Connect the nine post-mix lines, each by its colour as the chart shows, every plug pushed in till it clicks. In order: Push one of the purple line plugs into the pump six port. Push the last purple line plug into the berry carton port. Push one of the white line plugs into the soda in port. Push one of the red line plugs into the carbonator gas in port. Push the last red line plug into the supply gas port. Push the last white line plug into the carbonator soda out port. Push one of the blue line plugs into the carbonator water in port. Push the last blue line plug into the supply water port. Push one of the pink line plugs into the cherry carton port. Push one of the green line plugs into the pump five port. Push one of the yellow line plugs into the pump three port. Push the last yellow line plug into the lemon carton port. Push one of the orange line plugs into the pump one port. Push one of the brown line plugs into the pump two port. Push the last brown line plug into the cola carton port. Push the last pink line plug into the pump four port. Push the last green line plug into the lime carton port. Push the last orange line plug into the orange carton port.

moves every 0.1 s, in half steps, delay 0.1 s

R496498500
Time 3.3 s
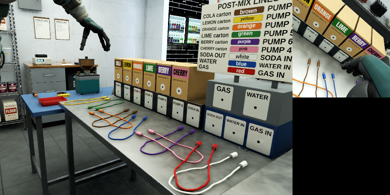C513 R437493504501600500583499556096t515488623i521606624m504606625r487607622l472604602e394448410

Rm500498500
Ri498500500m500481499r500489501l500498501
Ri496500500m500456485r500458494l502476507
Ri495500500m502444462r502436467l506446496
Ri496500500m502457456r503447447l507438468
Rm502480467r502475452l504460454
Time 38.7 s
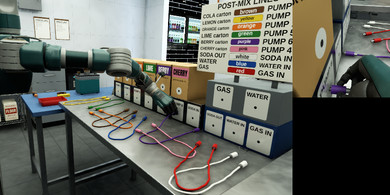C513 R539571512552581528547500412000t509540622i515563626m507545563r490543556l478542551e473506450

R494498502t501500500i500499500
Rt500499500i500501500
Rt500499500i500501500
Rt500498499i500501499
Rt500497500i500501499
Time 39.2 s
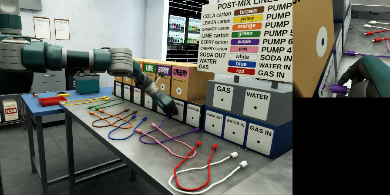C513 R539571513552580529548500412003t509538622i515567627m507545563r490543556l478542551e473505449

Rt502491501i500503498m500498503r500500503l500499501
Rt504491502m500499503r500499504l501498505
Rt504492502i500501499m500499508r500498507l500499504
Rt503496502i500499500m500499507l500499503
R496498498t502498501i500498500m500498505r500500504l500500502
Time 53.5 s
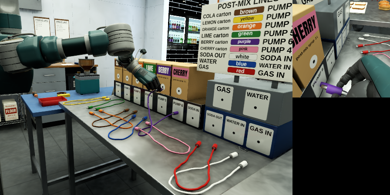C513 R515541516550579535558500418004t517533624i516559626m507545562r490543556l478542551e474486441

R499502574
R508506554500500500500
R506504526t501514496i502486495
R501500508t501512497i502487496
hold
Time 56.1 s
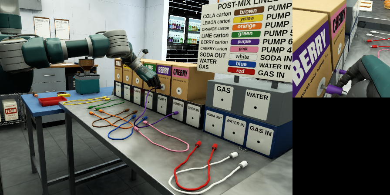C513 R517542535547582533558500418004t517533625i516560626m507545562r490543556l478542551e468489460

R502500504
R500498504
Rt501513496i502486495
Rt502516495i503483494
Rt502518493i503480492
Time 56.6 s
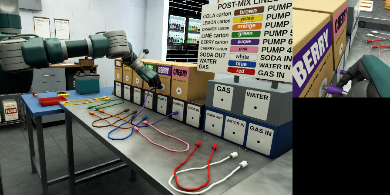C513 R518542535547582533558500418004t516533624i515560626m507545562r490543556l478542551e468489461

Rt503521492i504478491
Rt503523491i505476489
Rt503525490i505474488
hold
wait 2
R502498504
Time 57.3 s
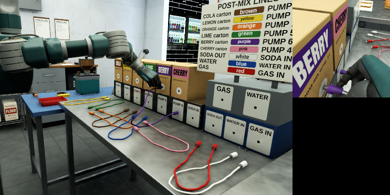C513 R518542535547582533558500418003t516534624i516559626m507545562r490543556l478542551e468489461

R504498506t505535483i507464480m500500501
R507498510500502500500t506540478i509460475
R507498512500504500500t507541477i509458474
R505498512500506500500
R505498512500506498500i510457473m500500499
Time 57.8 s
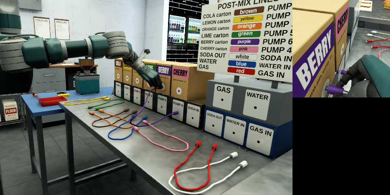C513 R519542536547582532556500417002t514535624i516560626m507545563r490543556l478542551e467490463

R509498513500506498500
R509498513502506498500t509538479
R509500511
Rt512536480i511454471
Rt509537479i510455473
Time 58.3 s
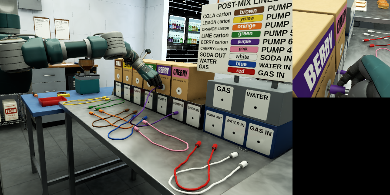C513 R520542537549582529552500414000t511538622i515562626m507545562r490543556l478542551e465491467

hold
hold
R507500508500498500500
hold
hold
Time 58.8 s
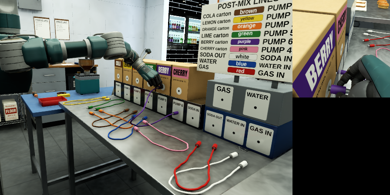C513 R520542537549582529552500414000t509539622i515563626m507545562r490543556l478542551e465491467

R505500510
R503500512
R503500512
R505500512t512535480i510453472
R507500512
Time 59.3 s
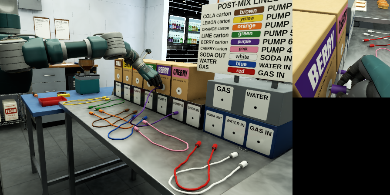C513 R520541538549582529551500414000t509540622i515564626m507545562r490543556l478542551e465491468

hold
hold
hold
hold
hold
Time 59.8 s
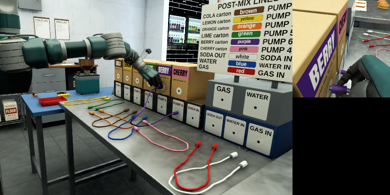C513 R520541538549582529551499414000t508540621i515564626m507545562r490543556l478542551e465491468

R500500506t509527487i508462482
R494500502t503510497i502486497
R494500502t500499500i500501500
hold
Rt500499499i500501499
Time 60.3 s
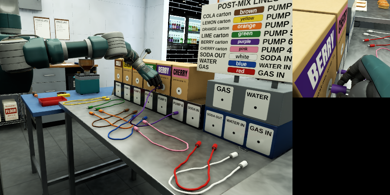C513 R520542538549582529552500415001t508539622i515566627m507545562r490543556l478542551e465491467

Rt500498500i500501500
Rt501492500i500503499m500500502r500499501l500499501
Rt503490502i500503499m500500504r500499502
Rt505491502m500499506r500498506l501498505
Rt505494502i501499499m499500506r500499505l501499503
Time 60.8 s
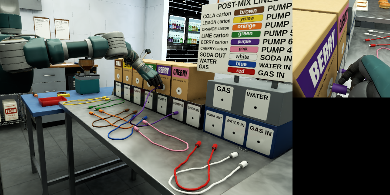C513 R519542538549582530552500415011t510531623i515570626m507544565r490542557l478541552e465490467

Ri500497500m499500506r500499503l501498506
R498498498i500497500m500500505r500498503l500499504
Rm500499504r500498503l500499504
Rm500500502r500499503
Rm500500502
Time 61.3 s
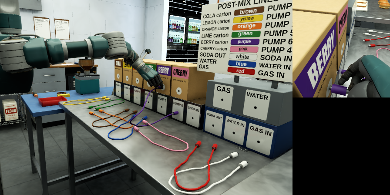C513 R520541538549582530552500415014t514527624i515568626m506543573r490539564l478539559e465490466

Rt501500500r500501501
R496500496502498496500r500501501
R493504492505494492500r500501501
R493506488507492489500
R491506489507490491500r500500501
R491502491504494494500
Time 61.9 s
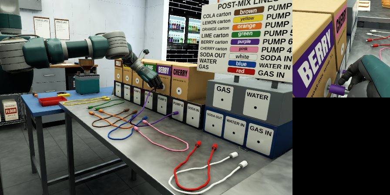C513 R519542537552579534555500417014t515527624i515568626m507543574r490540565l478539559e467490463

R494500496
hold
hold
hold
hold
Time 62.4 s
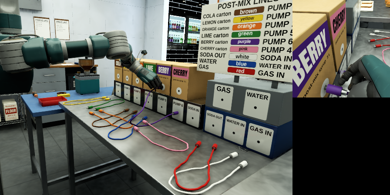C513 R518543536553577537557500418014t515527624i515568626m507543574r490540566l478539559e469490460

hold
R496500502
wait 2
R498498500
hold
Rt500502500i500497500
Rt500504500i500494500
hold
Rt500504500i501494500
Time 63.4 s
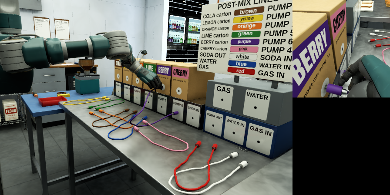C513 R518543536553577537557500418011t515528624i515565626m507543574r490540566l478539559e468490460

Rt500503500i501494500
Rt500503500i500499499
R496498502502498500500t500503500i500500499
Rt500505499i501491498
R496498500500500500500t502516494i504477492m500500497r500500498l501501498
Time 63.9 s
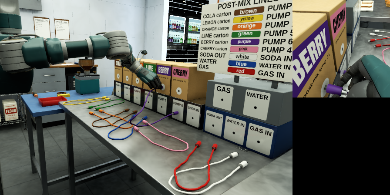C513 R519543536553577537558500418005t515532624i515562626m507544574r490540566l478539559e469490460

Rt503527488i506467485r500500497
Rt504531486i507466483m500500497l501501497
Rt503531486m500500497r500500497
Rm500500497r500500497l500500498
Rm500500497l500500498
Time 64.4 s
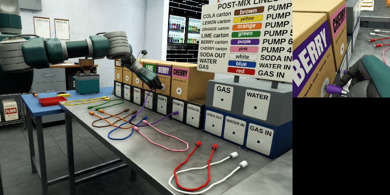C513 R519543536552577537558500418003t516534624i516559626m507544570r490540562l479540556e469490460

Rm500500497r500500497l500500498
Rt504535482i508463478m500500497l500501498
Rt505538479i509460475m500500497r500500497l500501498
R498498500t505539478i509459474m500500497l500501498
R500496502500502500500m500500497r500501498l500501498
R500496506500504500500
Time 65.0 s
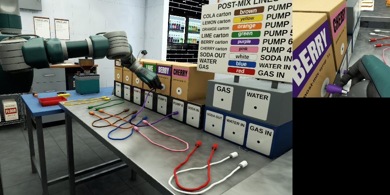C513 R519543536552577537558500418002t516535623i516559626m507544565r491540558l479541552e469490460

R503498508500504498500
R505498510500506498500t506536480i510457473m500501499r499501499
R507498512
R507496514502504500500
R509496513502504500500t507534481i510455472r500502499
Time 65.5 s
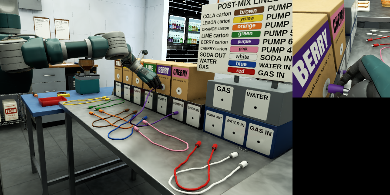C513 R519543537554577534554500416001t513537622i515562626m507545563r490541557l478542551e467491463

R509498513502506498500
R509498513
R507498512500500498500t510532483
hold
R507498508t509533482i510454473
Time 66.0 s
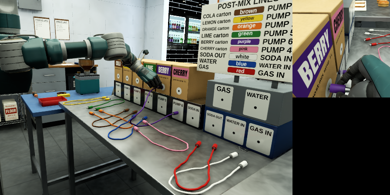C513 R520542538555577532551500414000t510539621i515563626m507545563r490543556l478542551e466492466

hold
hold
R505498510
hold
R507500510
hold
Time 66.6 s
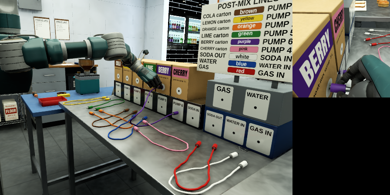C513 R520542538555577532551500414000t510541621i515564626m507545563r490543556l478542551e466492466

R507498510
Rt511531483i510452472
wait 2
R505498512
R503498514
hold
R505500512
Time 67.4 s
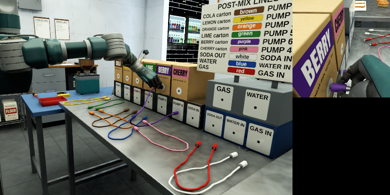C513 R520542538555577532550500414000t510542620i515566626m507545563r490543556l478542551e465492467

R505500510
hold
hold
R498498506t505516493i505473490
R494498502t500501500i500499500
Rt500499500i499501500
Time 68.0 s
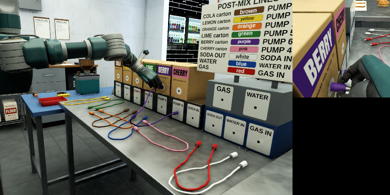C513 R520543539555577532551500414000t511541621i516565627m507545563r490543556l478542551e465492467

R494494502t498499500i497501500
R481482485t500498499i499501499
R465468464t500497500i500500499
R465464432500498500500t501491502i500501499m500498503r500499504l500499501
R478476407500498500500t503490503i500500499m500498507l501497503
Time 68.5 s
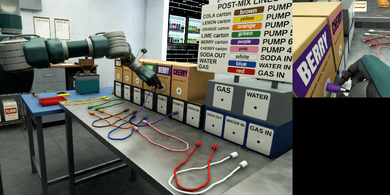C513 R516539536555576533552500414003t510539620i515569626m507545563r490543556l478542551e467488463

R499492392500498500500t503490503i500499499m500498508r500498507l501498505
R516504389500498500500t503494502i500498500m499500506l500499503
R528510390498498502500m499501504r500500503l500500502
R535512393498496500500i500498500m499501503r500500502l500500502e511496395
R539514395500496500500t501499500m500500502r500500502e505500393
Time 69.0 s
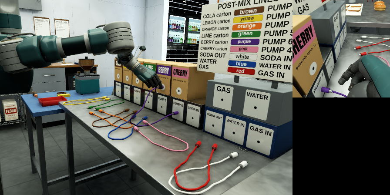C513 R517538510554576535554500416014t514527624i515569626m506543571r490541563l478539556e474484436

R543516397m500500502e499506398
R547516399500498500500r500500502l500500502
R547516401500496500500r500499501
R547516401
R547516401500498500500
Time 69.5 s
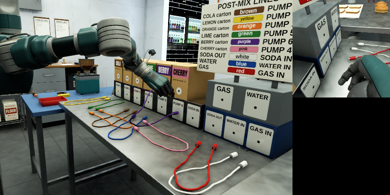C513 R529542482553576537556500417014t515526624i515568626m506543574r490541566l478539559e474485409

R547516401498498500500
R547516401500496500500
R549514400500496500500e469514426
R549516400e470514436
R547514403500498498500e468514440
